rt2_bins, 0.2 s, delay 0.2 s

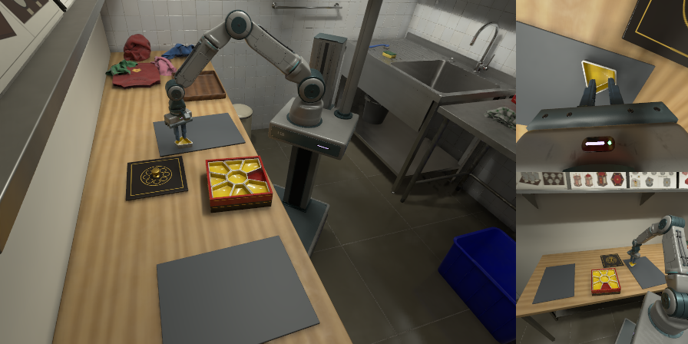R 373 -471 56, 0 0 -100, 93 -36 0, 22. Base. Camera 1237 287 802, -71 -30 -64, -44 90 6

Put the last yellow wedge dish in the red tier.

0 129 131 117 127 127 128 204 128 128 128
